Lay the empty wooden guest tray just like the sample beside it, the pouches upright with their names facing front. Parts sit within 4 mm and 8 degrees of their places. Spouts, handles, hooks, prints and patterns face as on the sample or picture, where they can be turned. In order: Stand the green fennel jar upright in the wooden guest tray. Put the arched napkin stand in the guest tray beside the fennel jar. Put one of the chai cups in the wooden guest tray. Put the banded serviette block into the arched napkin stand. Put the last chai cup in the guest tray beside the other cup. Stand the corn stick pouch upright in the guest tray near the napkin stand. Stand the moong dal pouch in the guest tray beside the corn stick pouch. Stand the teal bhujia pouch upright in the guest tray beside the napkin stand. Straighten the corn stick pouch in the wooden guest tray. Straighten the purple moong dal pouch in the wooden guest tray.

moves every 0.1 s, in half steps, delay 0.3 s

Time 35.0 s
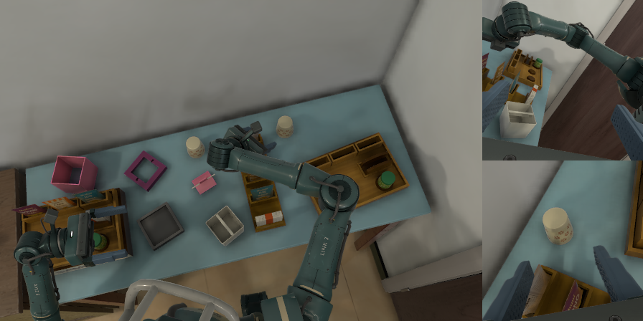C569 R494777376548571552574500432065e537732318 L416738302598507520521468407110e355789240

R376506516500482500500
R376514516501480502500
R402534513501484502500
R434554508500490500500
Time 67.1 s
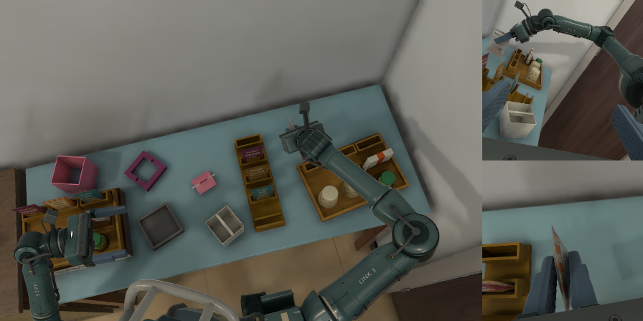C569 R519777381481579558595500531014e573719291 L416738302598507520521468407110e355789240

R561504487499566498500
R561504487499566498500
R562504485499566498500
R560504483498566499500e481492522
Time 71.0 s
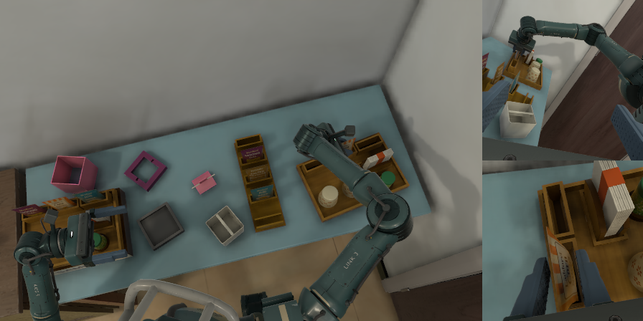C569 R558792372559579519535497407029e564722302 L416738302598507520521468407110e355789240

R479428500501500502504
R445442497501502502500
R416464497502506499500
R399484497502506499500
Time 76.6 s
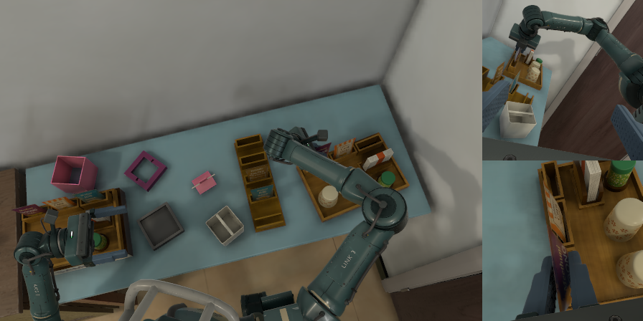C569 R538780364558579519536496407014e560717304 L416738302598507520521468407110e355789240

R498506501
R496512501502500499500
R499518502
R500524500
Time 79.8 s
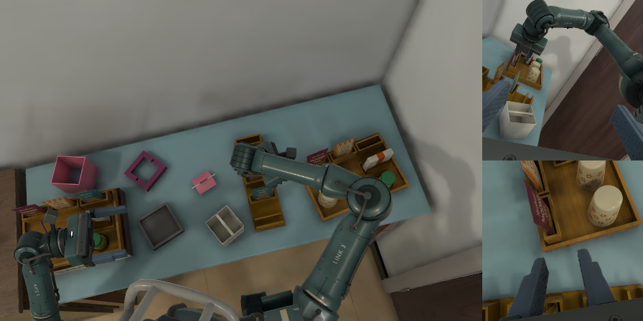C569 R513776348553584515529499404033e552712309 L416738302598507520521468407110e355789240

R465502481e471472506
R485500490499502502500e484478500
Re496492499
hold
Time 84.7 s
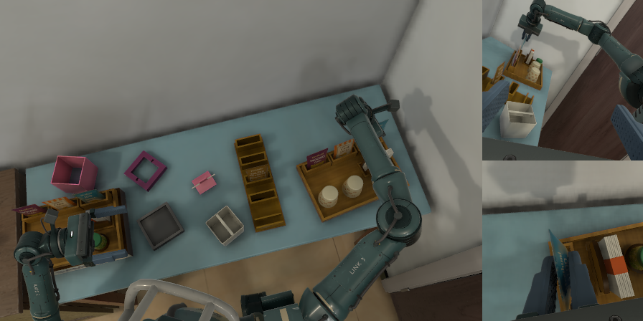C569 R578779379549586515536496407014e567718299 L416738302598507520521468407110e355789240

hold
R496504501501500502500
R497510503
R497518503e493498506
R499524502
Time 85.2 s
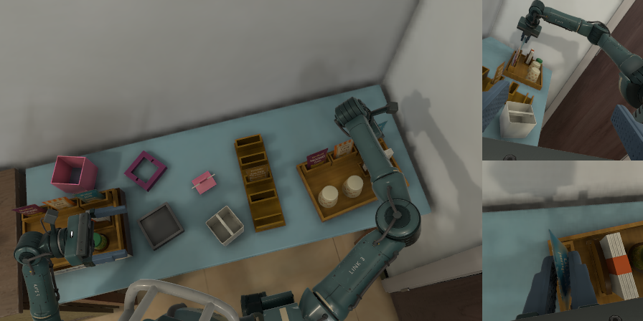C569 R578781379549586515536496407014e567719299 L416738302598507520521468407110e355789240

R500526500
R499528498
R500528500
R500526500
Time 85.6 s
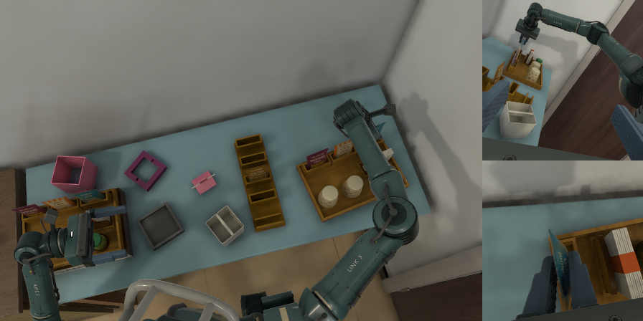C569 R577785380548586515536496407014e566720300 L416738302598507520521468407110e355789240

R500520500
R500514500
R500510500
R500508500
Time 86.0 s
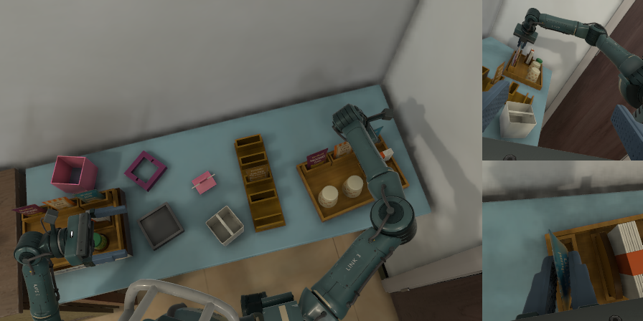C569 R577791380548586515536496407014e565722301 L416738302598507520521468407110e355789240

R499504502
hold
hold
R500500500
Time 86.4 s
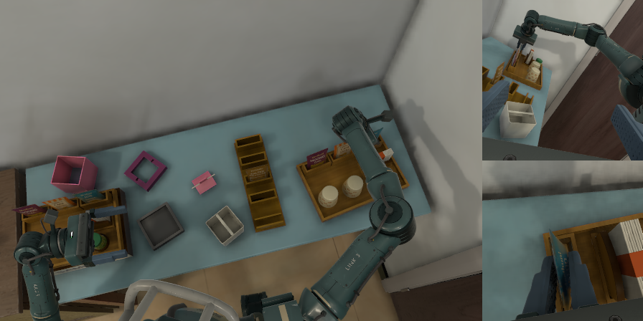C569 R578792379548586515536496407014e565723301 L416738302598507520521468407110e355789240

hold
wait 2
R501500502500500500515
hold
hold
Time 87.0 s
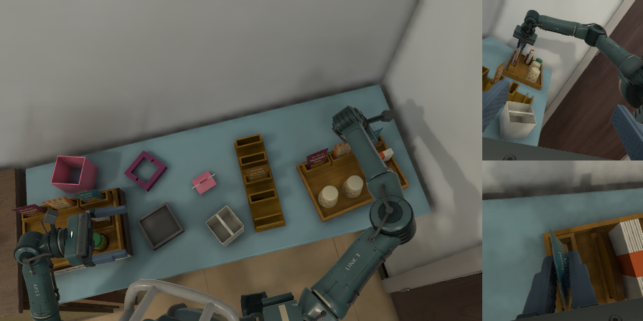C569 R578792379548586515536496407014e565723301 L416738302598507520521468407110e355789240

hold
R500496500
R498484501
R498462501
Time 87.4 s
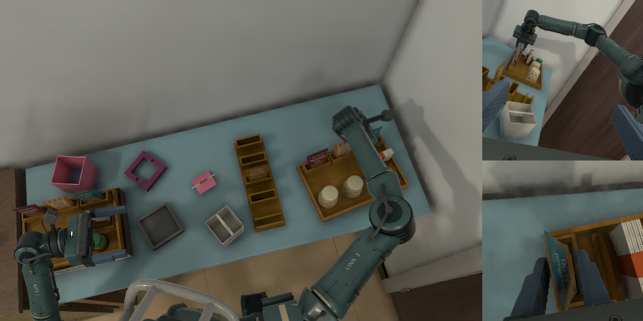C569 R578792380548586515536496407029e565723301 L416738302598507520521468407110e355789240

R499434498
R491416496
R468412490
R446420484
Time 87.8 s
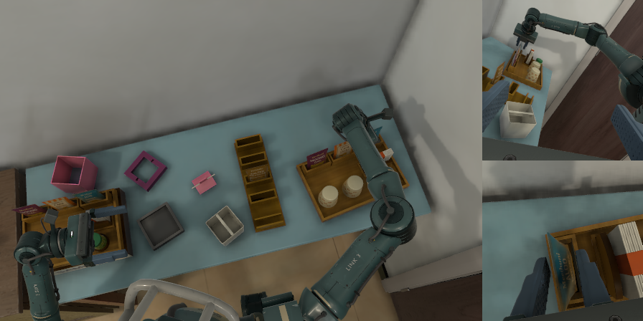C569 R577788380548586515536496407029e565721301 L416738302598507520521468407110e355789240

R434432481
R439448482
R454464486
R475480492e496486499
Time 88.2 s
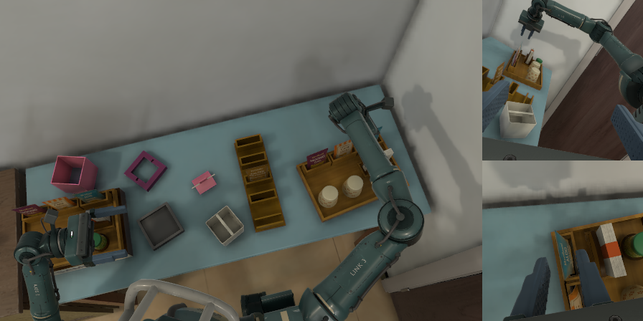C569 R571770378548586516537496407029e567715298 L416738302598507520521468407110e355789240

R491494496e496490501
hold
R500500500501500502500
hold
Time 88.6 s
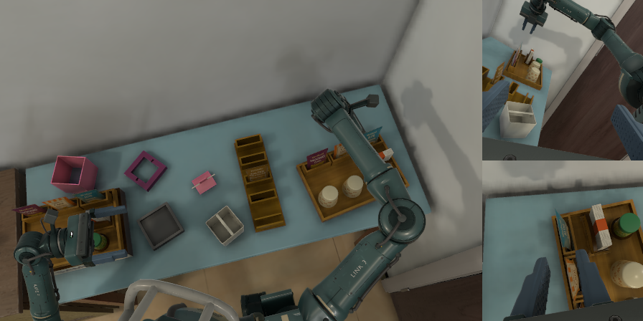C569 R561762374548586515536496407029e566712298 L416738302598507520521468407110e355789240

R500500500
R502504501500500500504
R509510504
R525520508
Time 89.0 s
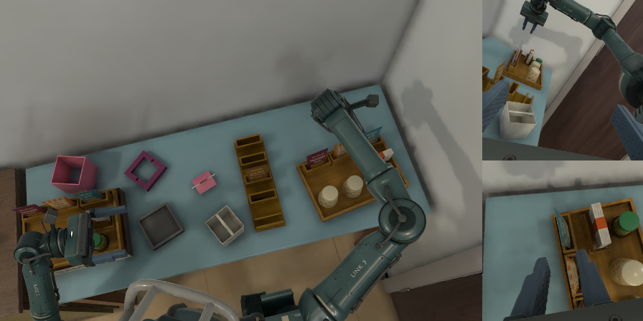C569 R561761374548587516536497407029e566711298 L416738302598507520521468407110e355789240

R543534511
R554544514
R558548515
R552542515
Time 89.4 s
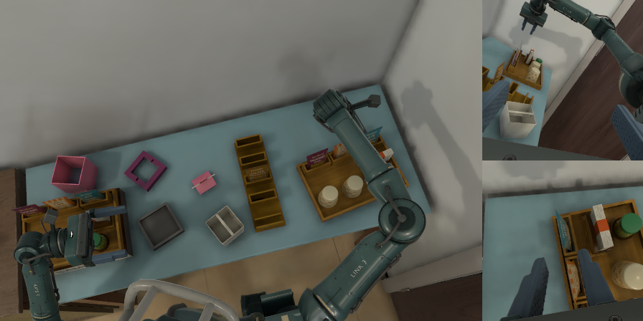C569 R563764375548587516536497407033e566712298 L416738302598507520521468407110e355789240

R536530511
R520516505
R509506502
hold
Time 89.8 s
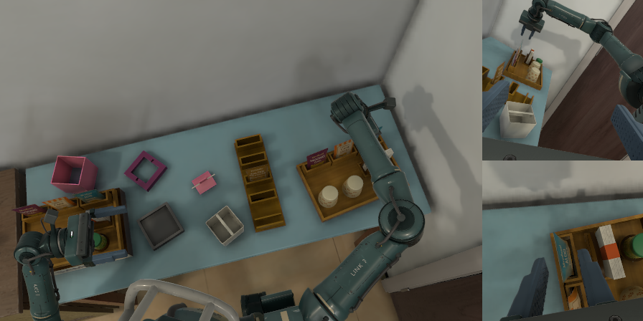C569 R575773378548587515536496407033e567717298 L416738302598507520521468407110e355789240

hold
R498512501500500500497
R498526501502500499496
R500542500
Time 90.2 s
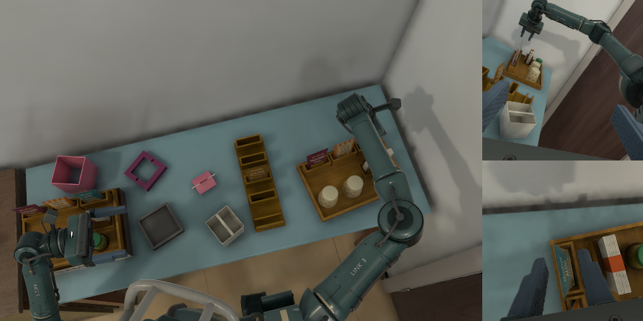C569 R578775379548587515536497407033e567718298 L416738302598507520521468407110e355789240

R502552499
R500554500
R500548500
R500536500e495508505
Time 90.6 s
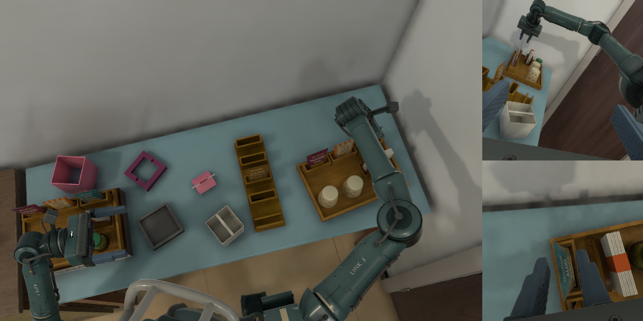C569 R577779379548586516536497407029e567719298 L416738302598507520521468407110e355789240

R500524500e495504505
R498512501e497500503
hold
hold
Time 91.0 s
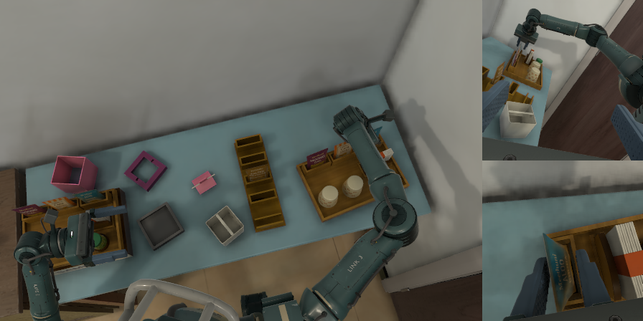C569 R578791379548586516536497407029e566723300 L416738302598507520521468407110e355789240

R500500500501500502497
R500500500500500500496
R500500500500500500500
R500500500500500500497
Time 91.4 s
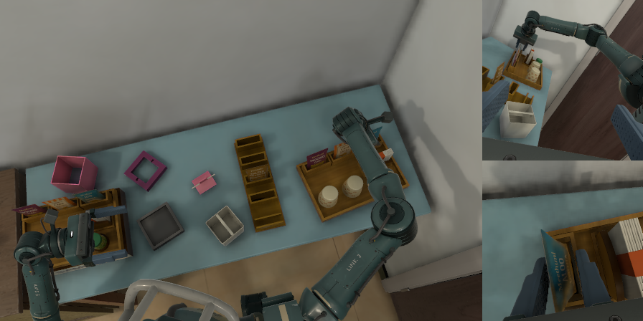C569 R577793379548586516536497407029e566723300 L416738302598507520521468407110e355789240

hold
R500500500500500500497
R500500500
R500500500500500500497
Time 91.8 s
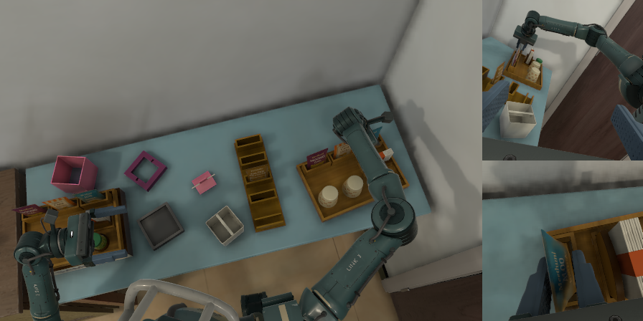C569 R577793379547587516536498407022e566723300 L416738302598507520521468407110e355789240

hold
R500500500500500500497
hold
hold
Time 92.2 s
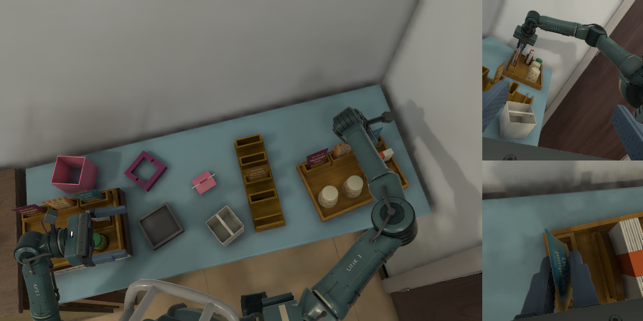C569 R577793379547587516536498407016e566723300 L416738302598507520521468407110e355789240

hold
R500498500
R500496500
R500496500
hold
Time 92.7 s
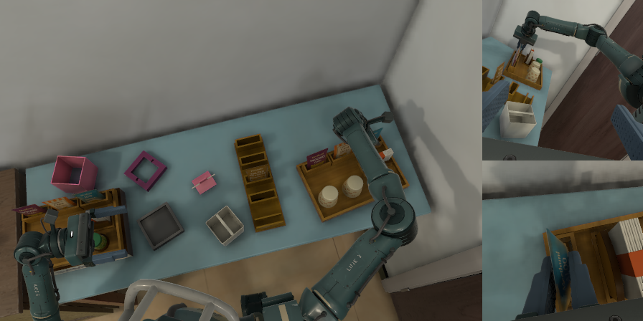C569 R577793379547587516536498407015e566723300 L416738302598507520521468407110e355789240

hold
R500500500507500502500
R500500500512500505500
R502502499509500504500
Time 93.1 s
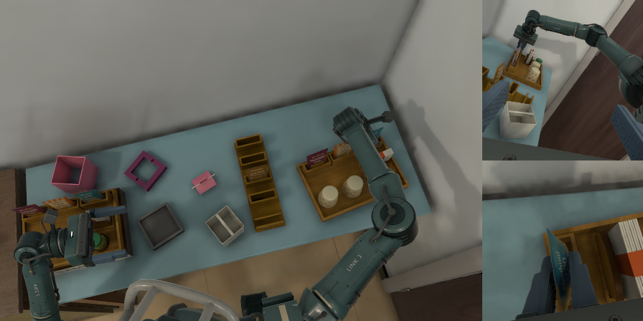C569 R577792379547587516536498407015e566723300 L416738302598507520521468407110e355789240

hold
R498504501
hold
R500502500
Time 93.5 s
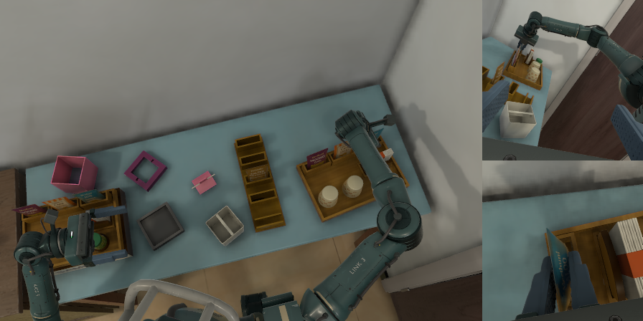C569 R578792379545587521536504407015e568723298 L417738302598507520521468407110e355789240

R500502500
hold
hold
R500502500500500500516
hold
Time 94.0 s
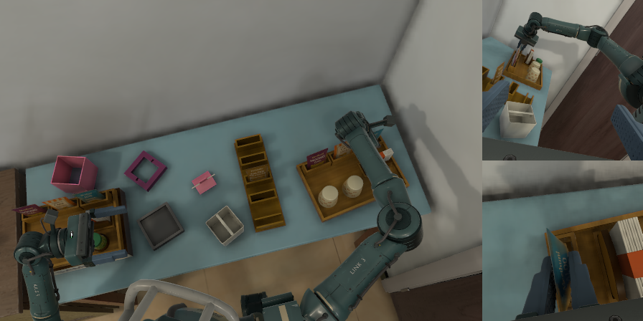C569 R578792379545586521536504407015e568723298 L416738302598507520521468407110e355789240

hold
hold
R500492500
R500480500
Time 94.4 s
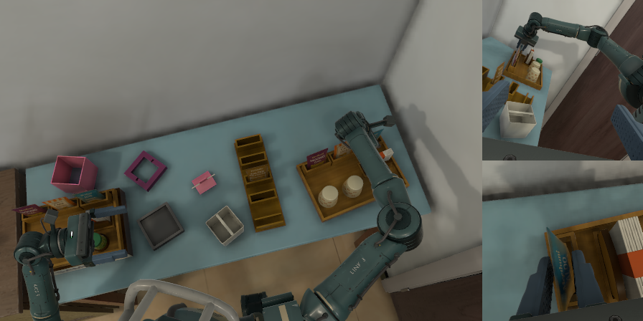C569 R577793379545586521536504407026e568723298 L416738302598507520521468407110e355789240

R500458500
R501432502
R484428494501500498503
R453440482502500491500
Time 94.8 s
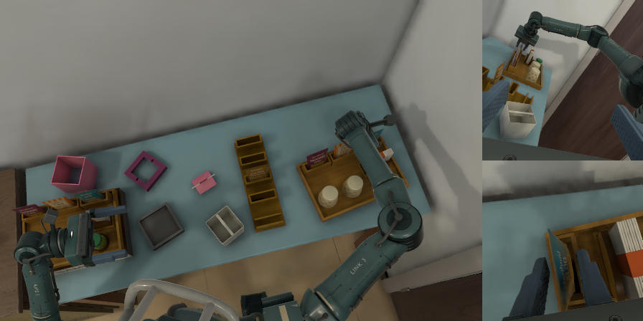C569 R577791379546586521536504407031e569722297 L416738302598507520521468407110e355789240

R430462472503500487500
R423484470504500484500e491484507
R435498475504500486500e487486512
R456502483504500491500
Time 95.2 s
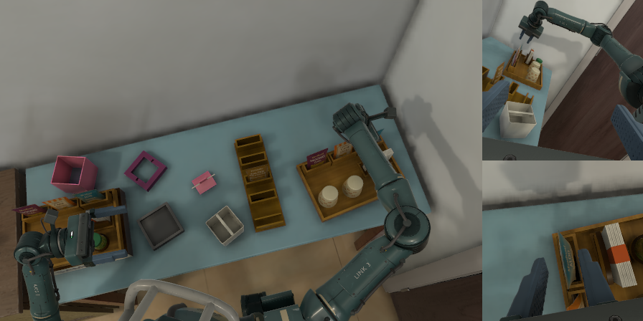C569 R573777377548585522537504407034e570718295 L417738302598507520521468407110e355789240

R476502490
R491500496
hold
hold
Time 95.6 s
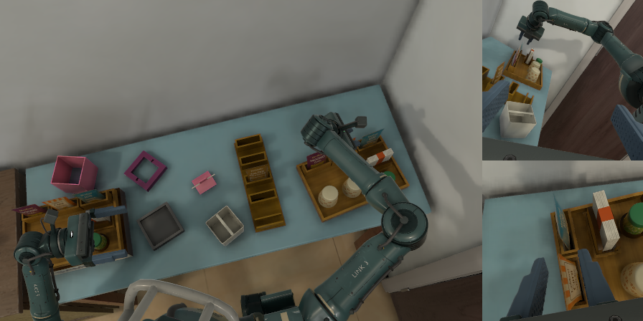C569 R559775372556579525537503407034e568716296 L416738302598507520521468407110e355789240

hold
R500504500499502502500
R500510500498502507500
R498522501495500512500
R499532498494500516500
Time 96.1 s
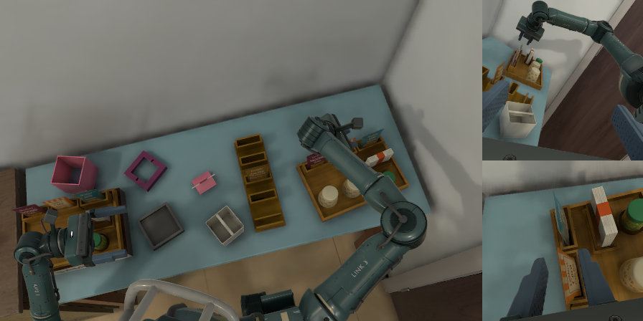C569 R558775371556579525537503407034e568716297 L416738302598507520521468407110e355789240

R499542498
R500550500499500504497
R500550500500500500496
R500542500
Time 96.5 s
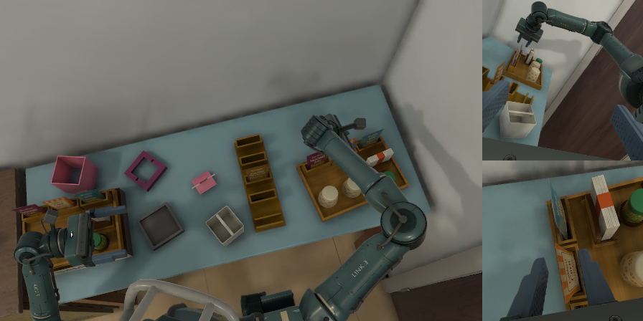C569 R558779371550584522536503407034e569717297 L416738302598507520521468407110e355789240

R500532500
R500522500
R500510500
R500504500
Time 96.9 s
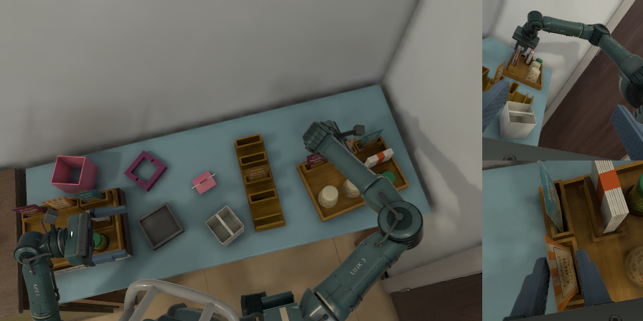C569 R558789371548585522536503407030e568721298 L416738302598507520521468407110e355789240

hold
R500500500500500500497
R500500500500500500496
hold
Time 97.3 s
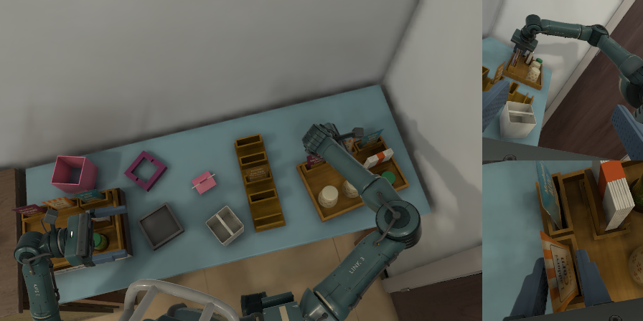C569 R558792371548585522536503407030e568722298 L416738302598507520521468407110e355789240

hold
hold
R500500500500500500497
hold
R500498500500500500497
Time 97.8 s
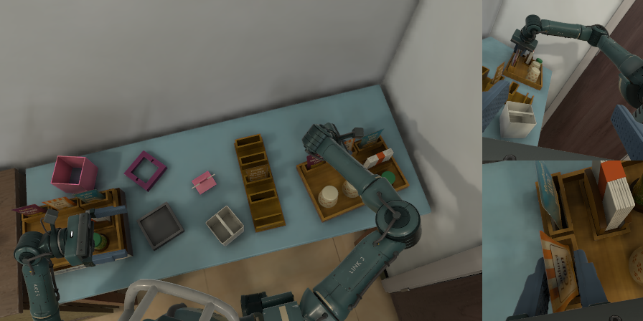C569 R558793371548585522536503407026e567722298 L416738302598507520521468407110e355789240

hold
R500500500500500500497
hold
R500500500500500500497
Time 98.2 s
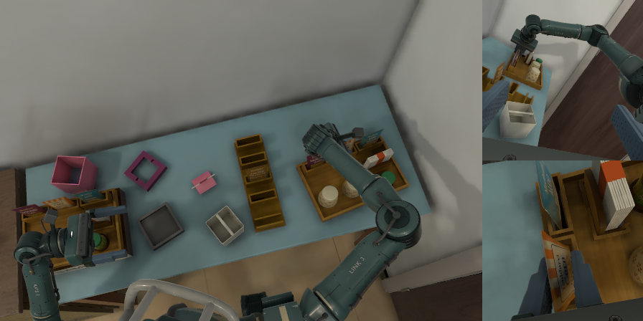C569 R558792371548585522536503407020e568722298 L416738302598507520521468407110e355789240

hold
hold
hold
R500496500
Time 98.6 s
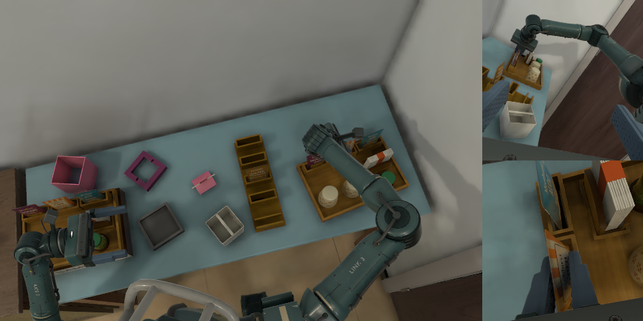C569 R558792371548585522536503407015e568722298 L416738302598507520521468407110e355789240

hold
hold
hold
R500500500502500501500
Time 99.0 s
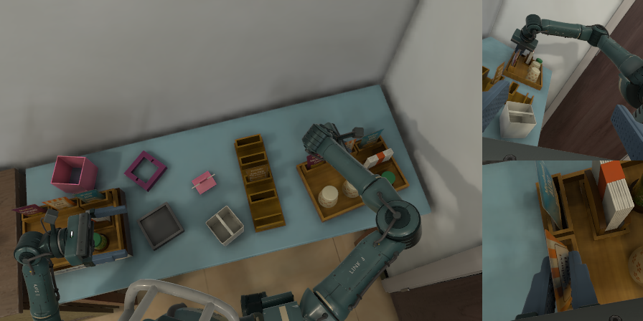C569 R558792371548585522536503407015e568721298 L416738302598507520521468407110e355789240

R500500500505500503500
R500502500
hold
R500504500
hold
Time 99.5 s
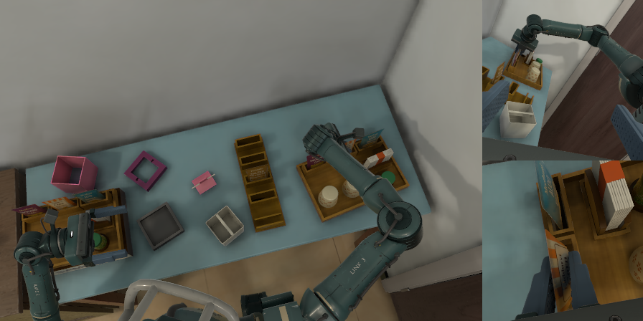C569 R558792371548585523536505407015e568722298 L416738302598507520521468407110e355789240

R500502500
hold
hold
R500502500500500500515
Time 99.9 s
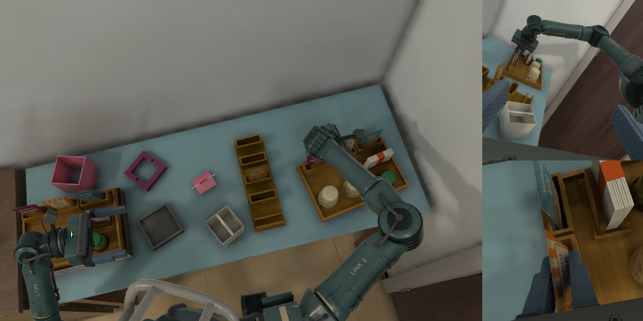C569 R558792371547585524536506407015e569722297 L416738302598507520521468407110e355789240

hold
hold
hold
R500492500
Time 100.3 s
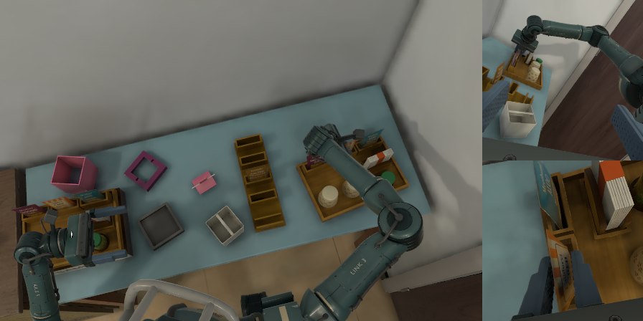C569 R558793371548585524536506407024e569722297 L416738302598507520521468407110e355789240

R500480500
R500458500e503484495
R500434500e504472491
R482428495499500498503e500472494
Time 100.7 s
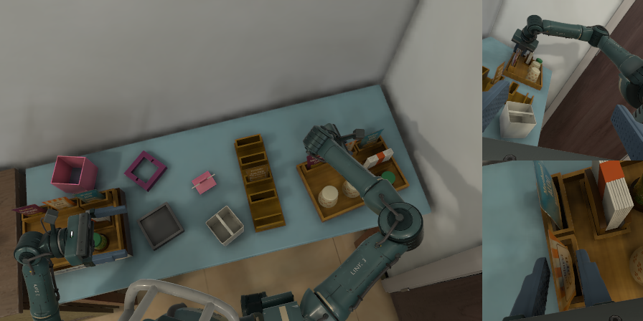C569 R558791371547585524536506407030e569722297 L416738302598507520521468407110e355789240

R451440482
R428464472501500496500
R420486468500498494500
R432498473
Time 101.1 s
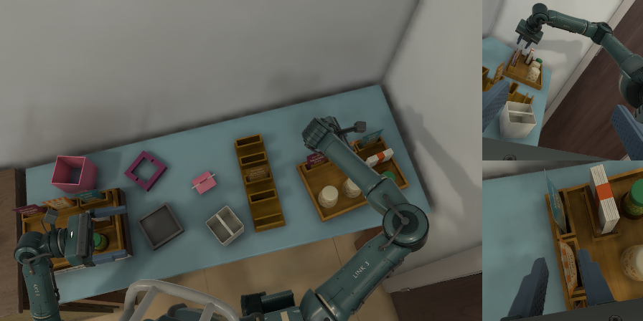C569 R555778370548585524536506407033e569717296 L416738302598507520521468407110e355789240

R453502482499500498500
R474502491
hold
hold
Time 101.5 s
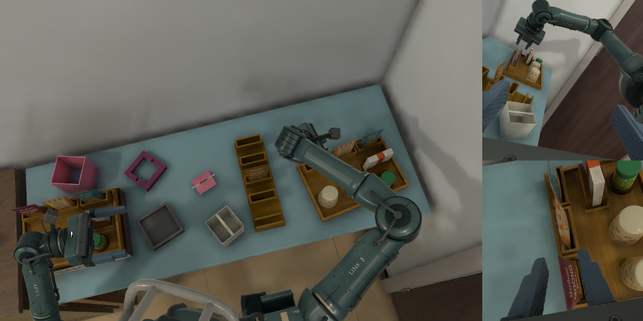C569 R540775364550583524537505407033e565715299 L416738302598507520521468407110e355789240

hold
hold
R499512498
R499526498
R501542498
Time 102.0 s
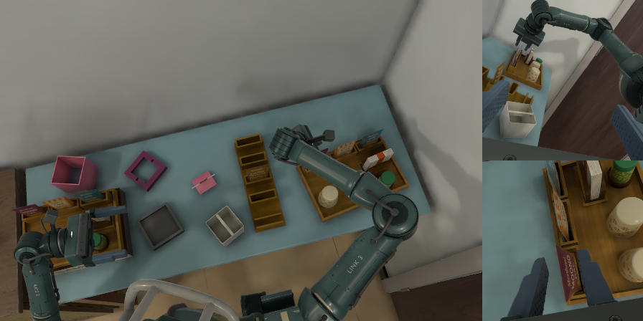C569 R538775363551583524537505407033e564714300 L416738302598507520521468407110e355789240

R500552500500500500497
R500554500500500500496e491512511
R500548500
R500534500
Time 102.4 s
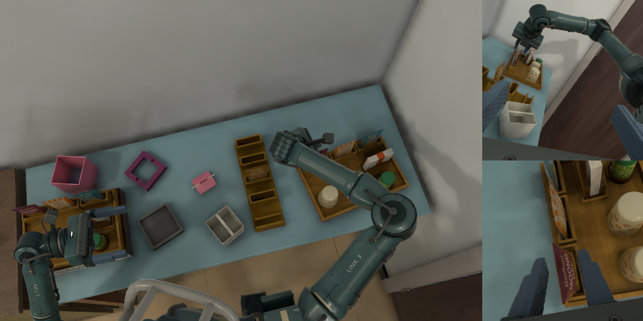C569 R538780363551583524537505407033e564716301 L416738302598507520521468407110e355789240

R500524500
R500512500
hold
R500500500500500500503
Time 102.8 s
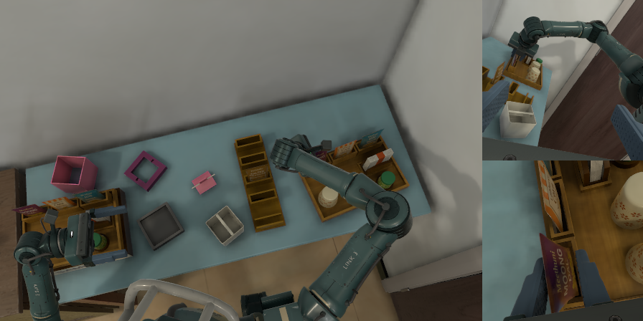C569 R538790363551583524537504407029e562719303 L416738302598507520521468407110e355789240

R500500500500500500497
hold
hold
R500500500500500500497
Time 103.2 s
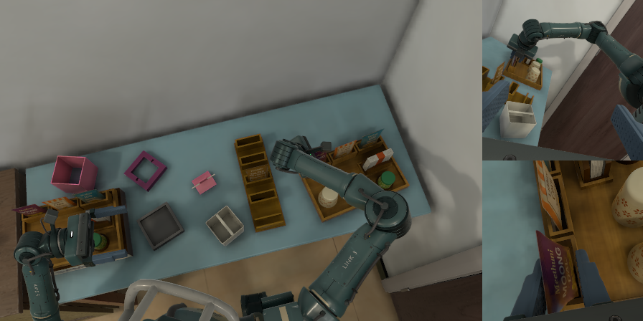C569 R538792363551583524537505407029e562719303 L416738302598507520521468407110e355789240

hold
R500500500500500500497
hold
R500500500500500500497
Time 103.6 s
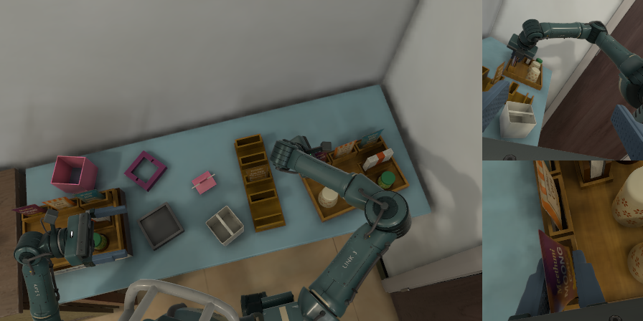C569 R538792363551583524537505407023e562720303 L416738302598507520521468407110e355789240

hold
R500500500500500500497
hold
hold
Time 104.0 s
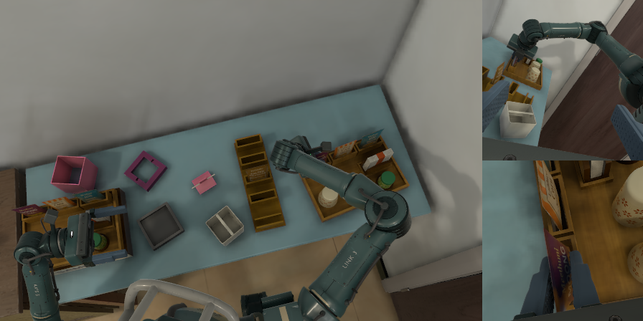C569 R538792363551583524537505407017e562720303 L416738302598507520521468407110e355789240

R500498500
R500496500
R500496500
hold
